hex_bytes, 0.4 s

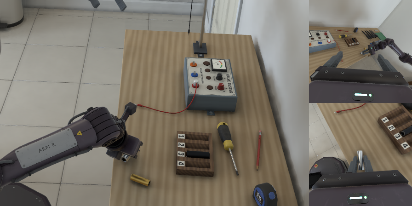R -21 1019 1058, 26 82 52, 89 1 -45, 19. L -97 729 1372, 52 44 -73, -61 -41 -68, 110. Camera 1053, 3 62 78, 100 -5 0

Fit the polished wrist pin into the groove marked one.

A178FF73B61D811A8EFFF7FF8027FD800800800000
